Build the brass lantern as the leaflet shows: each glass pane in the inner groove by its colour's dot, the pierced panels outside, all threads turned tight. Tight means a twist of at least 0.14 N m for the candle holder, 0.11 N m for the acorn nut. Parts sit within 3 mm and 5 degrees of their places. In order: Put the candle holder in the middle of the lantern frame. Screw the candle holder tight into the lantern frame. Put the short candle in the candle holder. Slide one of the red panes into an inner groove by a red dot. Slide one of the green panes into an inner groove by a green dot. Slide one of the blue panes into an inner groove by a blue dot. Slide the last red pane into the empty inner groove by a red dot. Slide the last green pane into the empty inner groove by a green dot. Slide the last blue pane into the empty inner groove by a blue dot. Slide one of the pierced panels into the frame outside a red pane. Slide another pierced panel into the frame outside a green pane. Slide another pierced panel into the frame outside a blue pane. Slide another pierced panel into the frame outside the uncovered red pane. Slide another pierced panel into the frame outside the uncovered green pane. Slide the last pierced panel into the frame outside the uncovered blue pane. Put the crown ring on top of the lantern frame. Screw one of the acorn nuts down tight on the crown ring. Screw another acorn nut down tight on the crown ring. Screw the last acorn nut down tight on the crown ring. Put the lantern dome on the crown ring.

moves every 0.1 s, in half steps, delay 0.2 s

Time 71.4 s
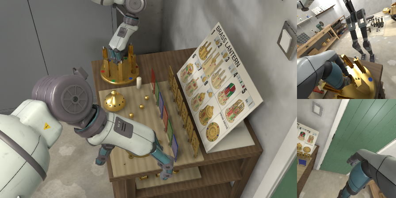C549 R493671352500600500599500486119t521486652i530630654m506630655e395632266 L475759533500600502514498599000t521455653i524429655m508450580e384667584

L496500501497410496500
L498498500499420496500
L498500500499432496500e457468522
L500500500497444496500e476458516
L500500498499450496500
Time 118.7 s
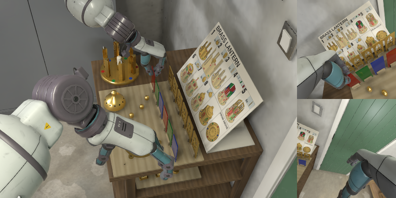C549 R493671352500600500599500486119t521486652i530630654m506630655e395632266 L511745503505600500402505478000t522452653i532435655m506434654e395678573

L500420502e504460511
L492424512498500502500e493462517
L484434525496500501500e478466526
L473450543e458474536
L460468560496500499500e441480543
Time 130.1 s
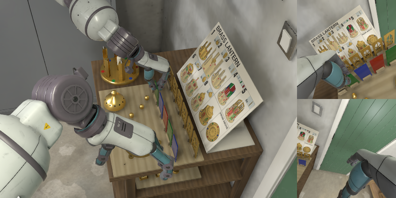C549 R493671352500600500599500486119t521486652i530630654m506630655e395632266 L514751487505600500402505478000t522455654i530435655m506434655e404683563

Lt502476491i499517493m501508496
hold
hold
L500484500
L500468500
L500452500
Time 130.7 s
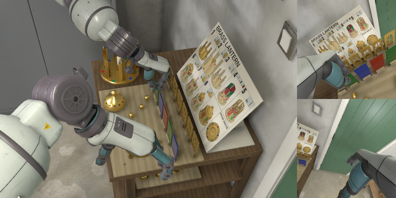C549 R493671352500600500599500486119t521486652i530630654m506630655e395632266 L514751487505600500403505478000t522454653i530436655m506435654e404683563

L500444500
L500428500e508464511
L498420502e508456513
L492422514502494502500e502460514
L486434527502488502500e495468515
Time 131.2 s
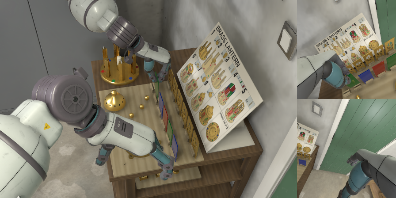C549 R493671352500600500599500486119t521486652i530630654m506630655e395632266 L514735487505600500403505478000t522454653i530437655m506435654e405675566

L477458541502480502500e487480519
L471478554502472502500e481490522
L466490563502468502500e477496522
L465490567504466501500e476494523
L463490567504466501500e475492521
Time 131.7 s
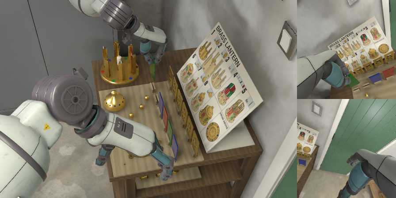C549 R493671352500600500599500486119t521486652i530630654m506630655e395632266 L508722497504600502408505461000t522454653i530437655m506435654e401671572

L463492567505466503500e477494518
L463492567505464503500e479496518
L463496567505464503500e478496516
L463498569505464503500e478498516
L465498569503466504500e478496516
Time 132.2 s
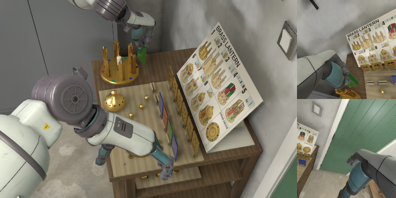C549 R493671352500600500599500486119t521486652i530630654m506630655e395632266 L498720516502600506425505434000t522454653i530437655m506435654e394669577

L463504569503466506500e478500516
L463500567503464506500e480500514
L465502565503466506500e480500512
L468502560505470503500e480500512
L472502552503474504500e483500509
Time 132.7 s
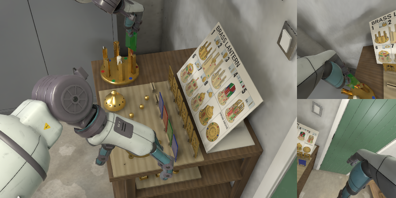C549 R493671352500600500599500486119t521486652i530630654m506630655e395632266 L488720534497600507450504413000t522454653i530437655m506435654e387669582

L479502540503478504500t503476491e489500506
L486504527502486502500
L493506516502492502500
hold
L500500502
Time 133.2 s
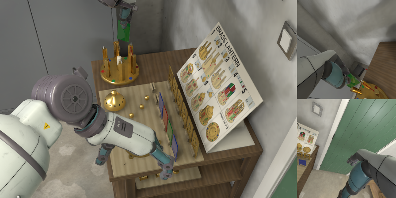C549 R493671352500600500599500486119t521486652i530630654m506630655e395632266 L481720546494600508468505405000t522454653i530437655m506435654e383669584

hold
hold
L500506500498496500500
L500512502496492501500
L502516502496492501500
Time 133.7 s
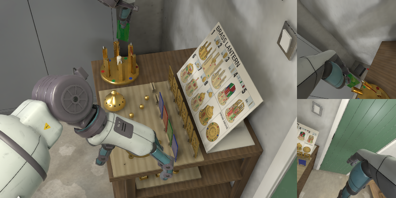C549 R493671352500600500599500486119t521486652i530630654m506630655e395632266 L481721546493600507471505404000t522454653i530437655m506435654e384670583

L502516500498494500500
L502512498
L502506498
L504504499
L504504499
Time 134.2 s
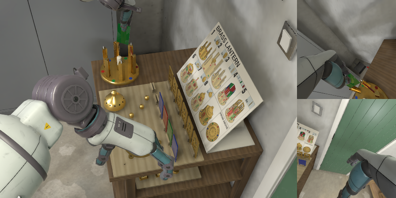C549 R493671352500600500599500486119t521486652i530630654m506630655e395632266 L482725546492600505474503403000t522454653i530437655m506435654e384672582

L504504497
L504506499
L504506499
L504506499
L502508500
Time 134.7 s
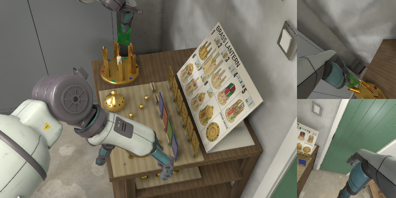C549 R493671352500600500599500486119t521486652i530630654m506630655e395632266 L483726546492600505474503403000t522454653i530436655m506435654e385673582

L500508500
L500504500
L500502500
hold
hold
L498502500497500496500
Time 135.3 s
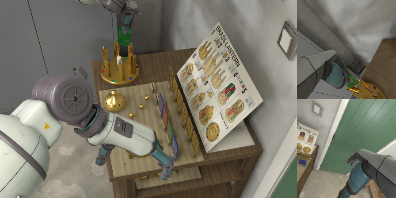C549 R493671352500600500599500486119t521486652i530630654m506630655e395632266 L483727546492600505474503404000t522454653i530437655m506435654e385673581

L494504501497500494500
L492504503499498492500
L494506503499498492500
L494510501497500492500
L492514501496500490500
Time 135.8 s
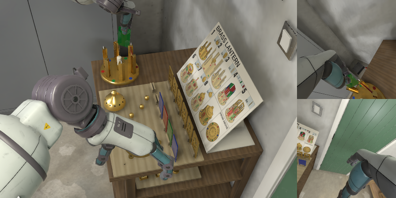C549 R493671352500600500599500486119t521486652i530630654m506630655e395632266 L482729546498600504475503403000t522454653i530437655m506435654e382674583

L490526504496498490500e479504510
L492538501t504476491m500507497
L496548501499500496500
L498554500499500496500
L498560500
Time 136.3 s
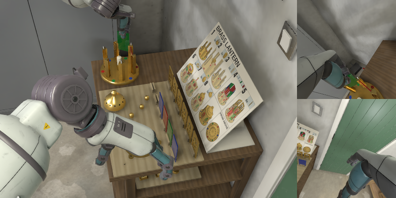C549 R493671352500600500599500486119t521486652i530630654m506630655e395632266 L480737547503600502475503403000t522454653i530437655m506435654e377677584

L500558500
L500546500e499514494
L500530498
L500514498
hold
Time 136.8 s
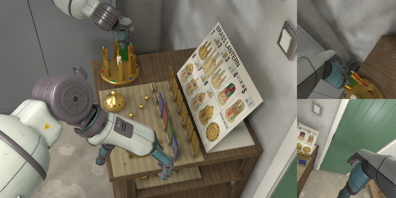C549 R493671352500600500599500486119t521486652i530630654m506630655e395632266 L480750547504600502475503403000t522454653i530437655m506435654e376682583

hold
Lt503482494i499513495m500505498
L500502500t501494498i500504498m500502499
Lt500501500i500499500m500499500
hold
Li500499500m500499500
Lt500501500m500499500
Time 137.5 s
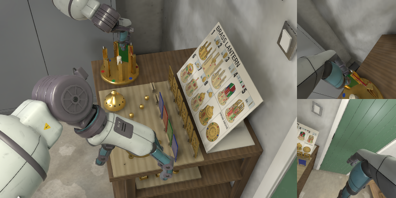C549 R493671352500600500599500486119t521486652i530630654m506630655e395632266 L480751547504600502475503403002t521456653i530434655m505433655e376683583

Lt500503500i500497500m500497500
Lt500507500i500487501m500492500
Lt500509500i500484501m500490500
Li500490499m500491500
Lt500503500
Lt500499500i500500499
hold
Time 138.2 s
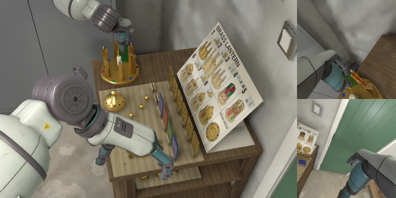C549 R493671352500600500599500486119t521486652i530630654m506630655e395632266 L480751547504600502475503403024t521465653i530420655m505421655e376683583

hold
L500496500
L500482500
L500464498500502500500
L504446489500506500500
L512440478500510500500e516474501
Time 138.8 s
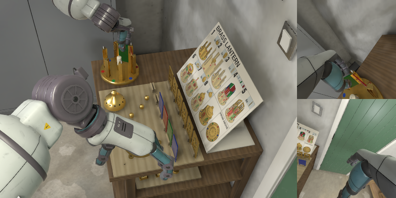C549 R493671352500600500599500486119t521486652i530630654m506630655e395632266 L480748547504600502475503403023t521463653i530420654m505420655e376681583

L523458457500516502500e527480493
L530482438500524502500e536494484
L538496424500532502500e541502479
L542498417500536500500e543504476
L544498413500536500500e544502472
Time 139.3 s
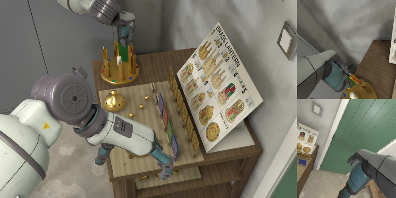C549 R493671352500600500599500486119t521486652i530630654m506630655e395632266 L485738536504600501460503408023t521463653i530420654m505420655e383678581

L543500411500536500500e545502470
L543500411500536498500e543502470
L541504412500538498500e541504468
L544502413500538498500e541502466
L544506413500536500500e542500464
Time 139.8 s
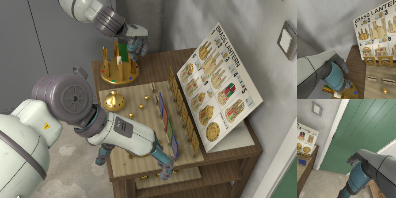C549 R493671352500600500599500486119t521486652i530630654m506630655e395632266 L499738509504600501429504430023t521463653i530420654m505420655e396679572

L543508411500536500500e542502462
L543506411498536498500e540502463
L542506414498536498500e538500463
L540506418500536498500e538502463
L536504429500530498500e533500466
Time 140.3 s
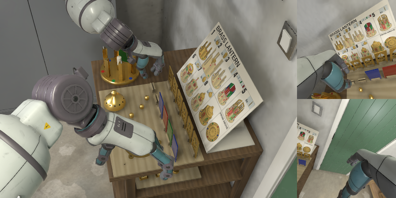C549 R493671352500600500599500486119t521486652i530630654m506630655e395632266 L510739487503600501411503455023t521463653i530420654m505420655e409678561

L528506442498524498500e525500471
L521500460498518498500
L512502476500512498500
L504502489
L502500498
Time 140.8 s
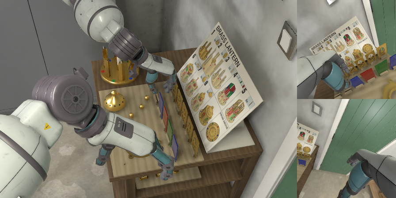C549 R493671352500600500599500486119t521486652i530630654m506630655e395632266 L518740471504600501402504478023t521463653i530420654m505420655e415678554

L500500502498500500500
hold
hold
L500514500
L500528500
